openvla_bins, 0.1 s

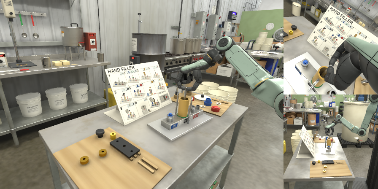R 212 -19 786, -17 95 25, -86 -27 44, 0, tips 22 41 129, 25 65 131, 8 54 76, -13 51 67. Base. Camera 437, 3 -93 -36

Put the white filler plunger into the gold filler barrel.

128 129 128 128 128 128 0 128 128 128 128 128 128 128 128 128 128 128 128 128 128 128
